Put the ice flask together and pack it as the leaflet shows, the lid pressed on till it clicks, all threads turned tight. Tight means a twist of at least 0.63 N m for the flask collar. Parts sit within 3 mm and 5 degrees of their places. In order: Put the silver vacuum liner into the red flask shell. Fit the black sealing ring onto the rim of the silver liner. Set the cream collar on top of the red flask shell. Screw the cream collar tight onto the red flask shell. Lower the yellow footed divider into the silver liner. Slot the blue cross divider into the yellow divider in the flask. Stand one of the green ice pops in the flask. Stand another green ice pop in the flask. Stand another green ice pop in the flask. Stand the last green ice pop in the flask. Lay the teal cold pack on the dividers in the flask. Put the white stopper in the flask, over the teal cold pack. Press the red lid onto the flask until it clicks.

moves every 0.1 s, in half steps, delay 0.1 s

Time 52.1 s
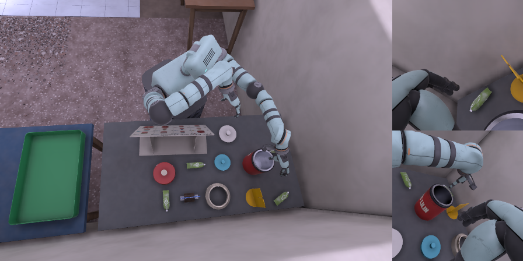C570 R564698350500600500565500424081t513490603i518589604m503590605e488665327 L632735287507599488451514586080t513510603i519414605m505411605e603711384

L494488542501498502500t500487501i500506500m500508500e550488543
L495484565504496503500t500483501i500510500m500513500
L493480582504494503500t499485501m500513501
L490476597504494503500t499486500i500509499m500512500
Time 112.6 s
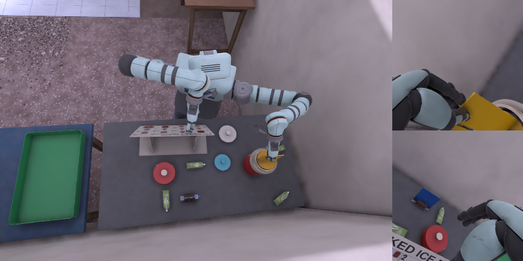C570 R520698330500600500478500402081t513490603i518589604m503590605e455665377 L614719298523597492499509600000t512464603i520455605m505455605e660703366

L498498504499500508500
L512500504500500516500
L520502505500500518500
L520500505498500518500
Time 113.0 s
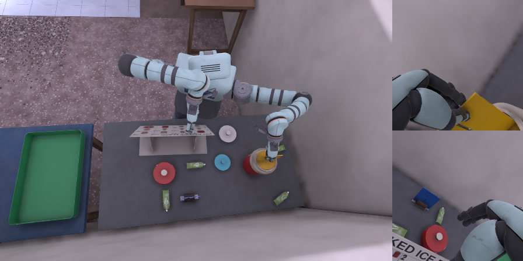C570 R520698330500600500478500402081t513490603i518589604m503590605e455665377 L615720297516598492498509600000t512464603i520455605m505455605e662702371

L518500504498500518500
L518502502500500516500
L514508502499500510500
L508514503
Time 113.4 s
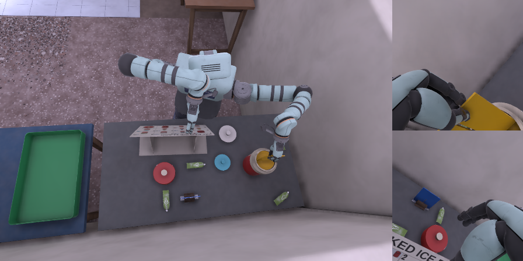C570 R520698330500600500478500402081t513490603i518589604m503590605e455665377 L619721298503600491497509600000t512464603i520455605m505455605e664702379

L501514504
L499514504
hold
hold
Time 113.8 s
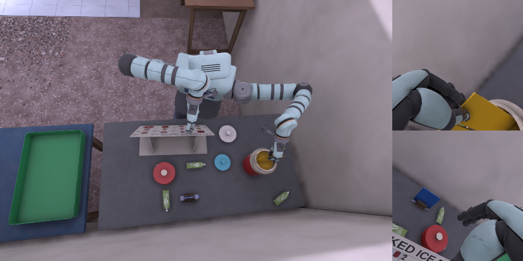C570 R520698330500600500478500402081t513490603i518589604m503590605e455665377 L620725298503600490497510599000t512464603i520455605m505455605e664702381

hold
L498514502
L498534502e502506500
L498550504e503508504
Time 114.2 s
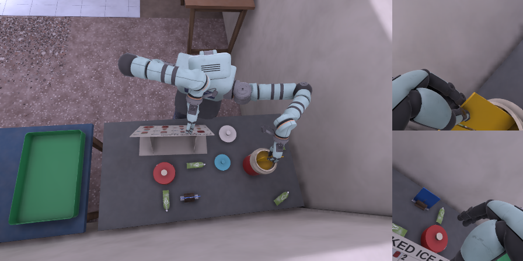C570 R520698330500600500478500402081t513490603i518589604m503590605e455665377 L620728298503600491497509599000t512464603i520455605m505455605e664703382

L498558504
L499564504
L498564504
L498564502
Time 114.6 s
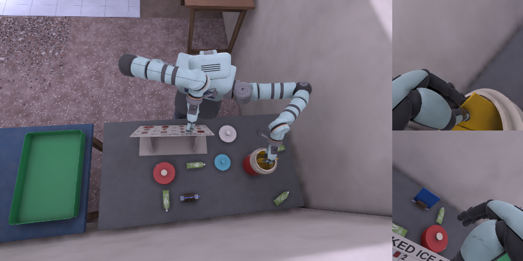C570 R520698330500600500478500402081t513490603i518589604m503590605e455665377 L620742298503600490497510599000t512464603i520455605m505455605e664703384

L500562502t505466478m498520487
L499554504
L498544504
L498534504
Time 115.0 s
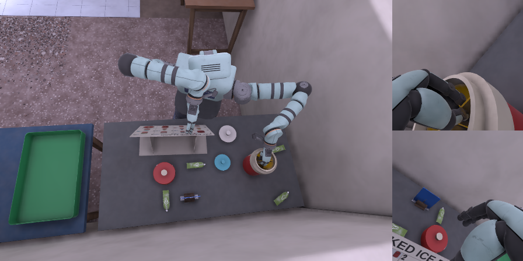C570 R520698330500600500478500402081t513490603i518589604m503590605e455665377 L620756298503600490497510599000t512464604i520455605m505455605e664703383

L498524504
L498510502
hold
hold
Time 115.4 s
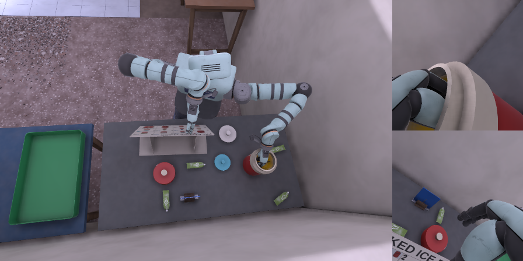C570 R520698330500600500478500402081t513490603i518589604m503590605e455665377 L619761298503600490497510599000t512464604i520455605m505455605e664703382

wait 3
L500494502
hold
L500496502
hold
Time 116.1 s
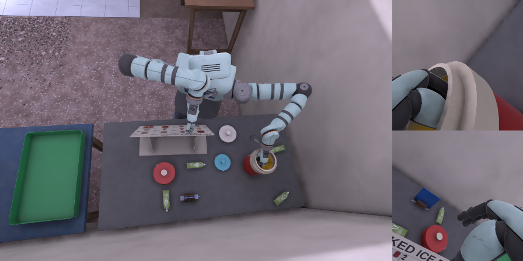C570 R520698330500600500478500402081t513490603i518589604m503590605e455665377 L620761298503600490497510599000t512464604i520455605m505455605e664703382

hold
Lt504473485i496515492m498515490
Lt501490496i499505498m499506497
Lt500501500i500499500m500499500
Lt500501500i500498500
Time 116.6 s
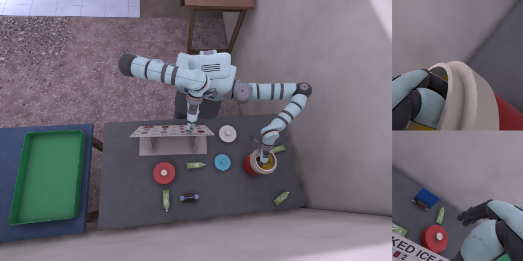C570 R520698330500600500478500402081t513490603i518589604m503590605e455665377 L620761298503600490497510599000t512465604i521455605m505455605e664703382

Lt500501500i500498500m500498500
Lt500501500i500498500m500498500
Lt500505500i499494500m500494500
Lt500507500
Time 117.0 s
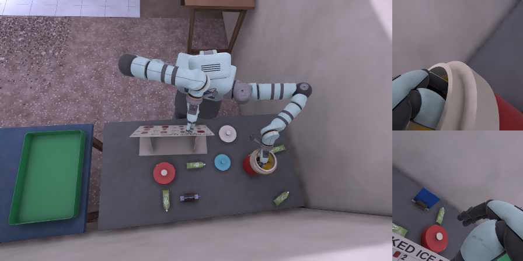C570 R520698330500600500478500402081t513490603i518589604m503590605e455665377 L620761298503600490497510599003t512468604i521452605m505452605e664703382

Lm500496500
hold
L500492502
L498476502
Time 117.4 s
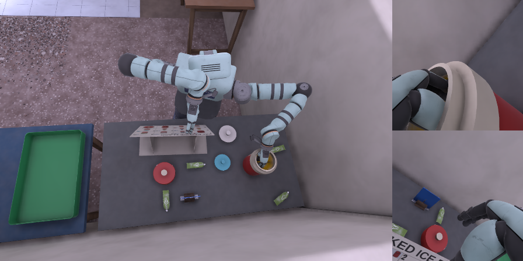C570 R520698330500600500478500402081t513490603i518589604m503590605e455665377 L620761298503600491497510599014t512474604i520447605m506447605e664703382

L498458504
L498438504e501504504
L500422502e502506500
L500416502
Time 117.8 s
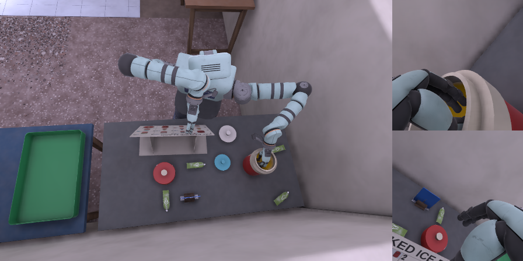C570 R520698330500600500478500402081t513490603i518589604m503590605e455665377 L619753298503600491497510599014t512474604i520447605m506447605e664703384

L498418502
L498432502
L498452502
L498476502
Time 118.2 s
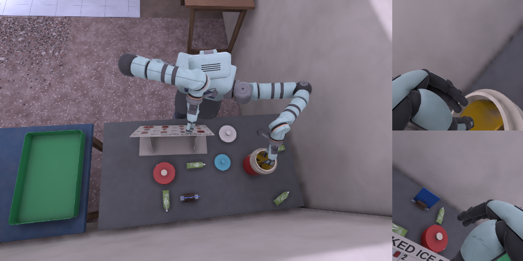C570 R520698330500600500478500402081t513490603i518589604m503590605e455665377 L620735298503600491497510599014t512474604i520447605m506447605e664703383

hold
L499496504
hold
hold
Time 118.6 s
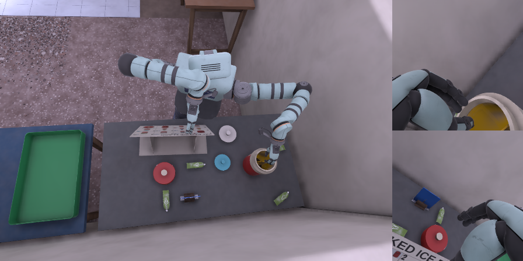C570 R520698330500600500478500402081t513490603i518589604m503590605e455665377 L620733298503600491497510599014t512474604i520447605m506447605e664703383

hold
B501497496
B504490483
B508479466
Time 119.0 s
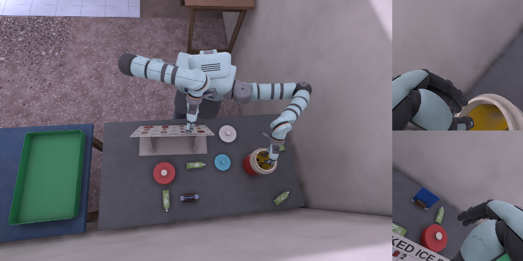C570 R517698330499600500476500403081t513490603i518589604m503590605e451665379 L616734296502600490499510600014t512474604i520447605m506447605e661703380

B511469451
B513463442
B514461438
B513462440
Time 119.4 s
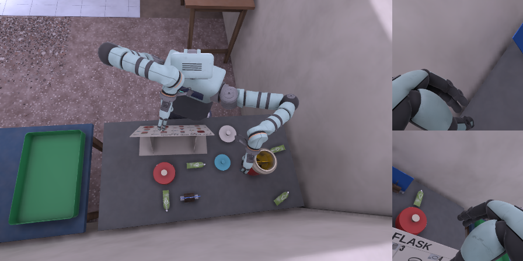C570 R482698334500600500460500408081t513490603i518589604m503590605e427665394 L574733284501600490516509598014t512474604i520447605m506447605e635703359

B511467447
B509476461
L509498503500500500500 B505486478
hold
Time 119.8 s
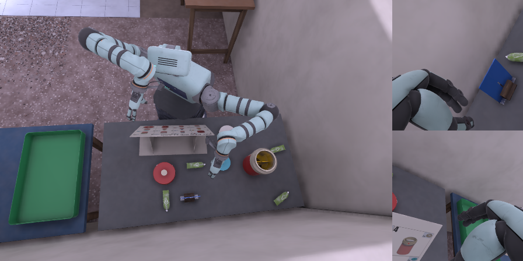C570 R459698342500600500449500414081t513490603i518589604m503590605e413664407 L544733281501599490528509596014t512474604i520447605m506447605e614703347

hold
hold
hold
hold
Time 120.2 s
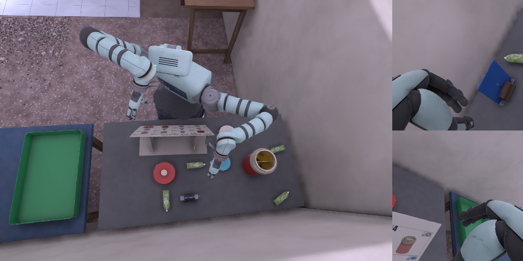C570 R461698341499600500449500414081t513490603i518589604m503590605e413665407 L546733280500600490528509596014t512474604i520447605m506447605e614703347

L493494503
hold
hold
hold
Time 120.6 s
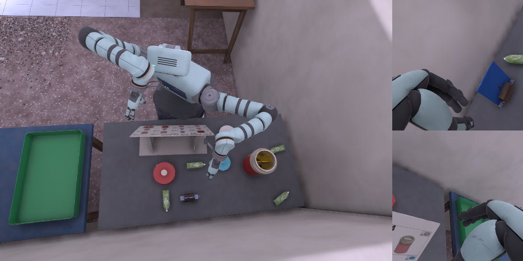C570 R460698342500600500449500414081t513490603i518589604m503590605e413665407 L545733280500600490528509596014t512474604i520447605m506447605e614703347

hold
E506501
E525503
E548505
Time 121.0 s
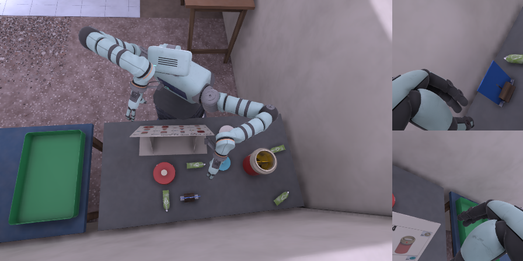C570 R460698342500600500449500414081t513490603i518589604m503590605e413665407 L545733280500600490528509596014t512474604i520447605m506447605e614703347

E558506
E547505
hold
hold
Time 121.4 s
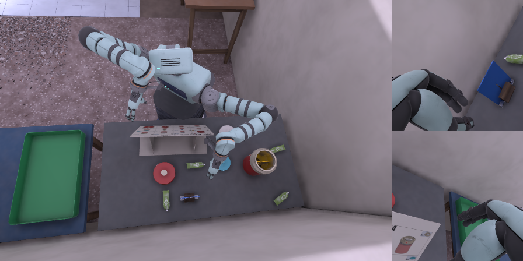C570 R460698342500600500449500414081t513490603i518589604m503590605e413665407 L545733280500600490528509596014t512474604i520447605m506447605e614703347

hold
hold
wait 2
L487502489502496500500t501502500i500498500m500498500
L471510474502490500500t501503500i500497500m500497500
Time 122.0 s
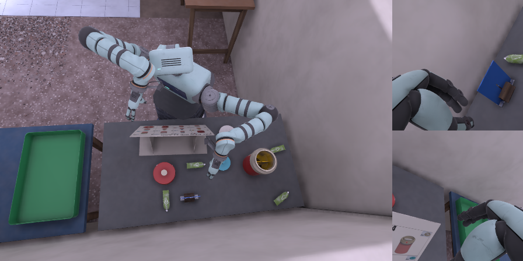C570 R460698342500600500449500414081t513490603i518589604m503590605e413665407 L545733280500600490527509596014t512474604i520447605m506447605e613703345

L456518459504484500500
L443522449506482500500
L434528438506478500500
L430530434506476500500
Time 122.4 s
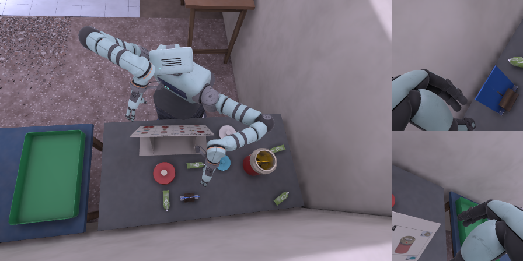C570 R460698341500600500449500414081t513490603i518589604m503590605e413665407 L535738269501600495515505599020t513477604i520445605m506444605e602705326

L435526440504478502500
L445520451502480502500
L460514466502486500500
L473508476500490500500e463504476
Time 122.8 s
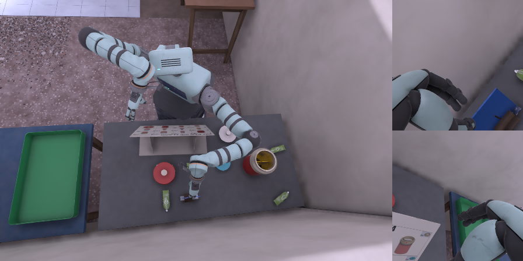C570 R460698341500600500449500414081t513490603i518589604m503590605e413665407 L521745256500600500499500600020t513477604i520444605m506444605e587710313

L487502489
L496498500
L498496504500500500500
hold
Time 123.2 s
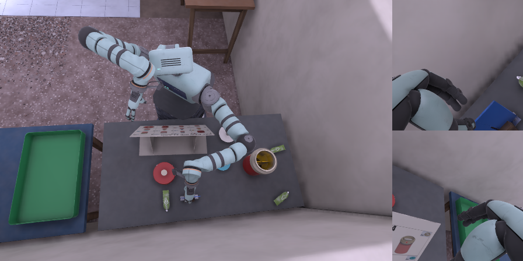C570 R460698342500600500449500414081t513490603i518589604m503590605e413664407 L519746254500600500496500600020t513477604i520444605m506444605e585710311

L500496502
L500500502
L500512496500498502500
L501526490500496502500
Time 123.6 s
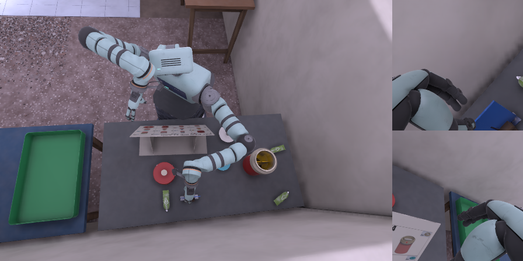C570 R460698342500600500449500414081t513490603i518589604m503590605e413664407 L519746254500600500496500600020t513477604i520444605m506444605e585710311

L501540486498496500500
L501548484498496500500
L501544488500496500500
L498536496
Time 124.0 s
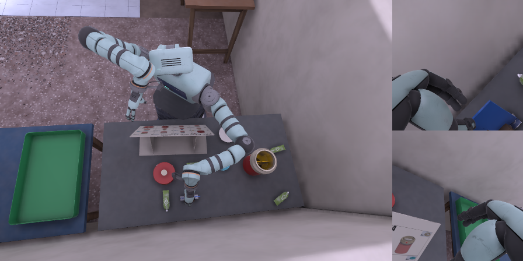C570 R460698341500600500449500414081t513490603i518589604m503590605e413664407 L519756250500600500492500600020t513477604i520444605m506444605e584714309

L500530500
L500524502
L500512502
hold
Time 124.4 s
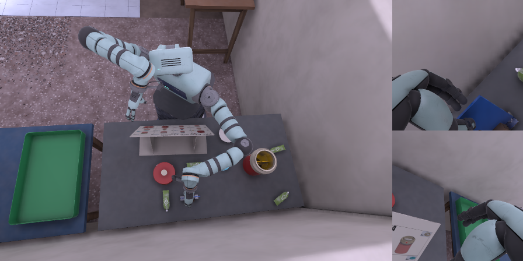C570 R460698342500600500449500414081t513490603i518589604m503590605e413664407 L519763249500600500492500600020t513477604i520444605m506444605e584716309

L500496504
Lt500498500i500502500m500503500
Lt500496500i500504500m500505500
Lm500505500
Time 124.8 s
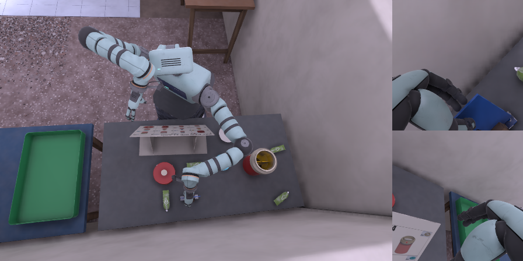C570 R460698342500600500449500414081t513490603i518589604m503590605e413664407 L519764249500600500492500600018t513476604i520445605m506445605e584716309

Lt500496500i500504500m500505500
Lt500497500i500504500m500505500
Lt500497500i500504500m500505500
Lt499497500i500505500m500506500
